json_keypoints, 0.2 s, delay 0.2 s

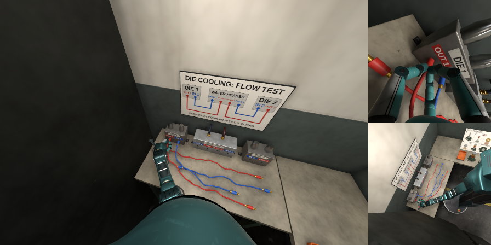R 630 185 57, 86 -26 -43, -4 -89 45, 2, tips 0 -12 152, 3 2 148, -11 6 152. Base. Camera 111 8 851, 68 7 -73, 10 -99 0
{"arm": {"points": [526.2, 216.1, 109.0, 630.3, 195.0, 52.1, 629.5, 175.7, 62.0], "thumb": [0.0, -12.1, 152.2], "index": [2.7, 1.5, 147.9], "middle": [-10.5, 6.1, 152.3]}, "base": [0.0, 0.0, 0.000]}

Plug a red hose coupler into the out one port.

{"arm": {"points": [527.0, 215.8, 108.4, 631.1, 204.4, 45.9, 629.6, 165.6, 65.7], "thumb": [0.0, -22.3, 152.2], "index": [19.6, 11.5, 152.5], "middle": [-19.6, 11.1, 152.2]}, "base": [-0.1, 0.0, 0.000]}
